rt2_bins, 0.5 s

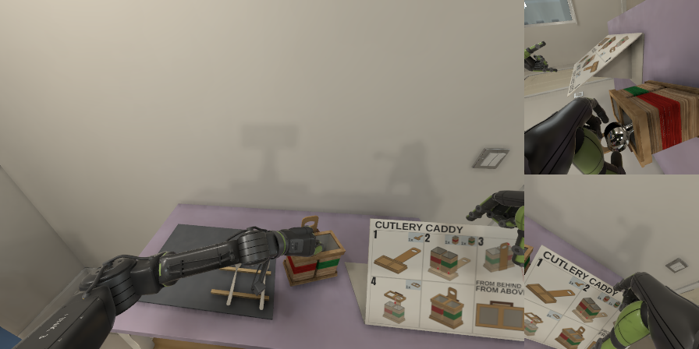R 387 -473 329, 0 0 -100, 98 -17 0, 68, tips 15 -10 124, 15 102 125, 6 43 74, -10 41 66, -21 40 59. L 505 -112 167, 82 -21 -53, 24 97 -1, 32, tips 16 -15 108, 16 -79 109, 6 -44 66, -10 -41 57, -22 -40 52. Camera 112 0 630, 86 3 -51, 3 -100 0

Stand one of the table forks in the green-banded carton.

0 128 128 128 128 128 128 73 128 128 128 128 128 128 128 128 128 128 128 128 128 128 128 119 130 142 128 130 128 183 129 124 127 129 132 127 128 129 131 128 128 134 128 128 133
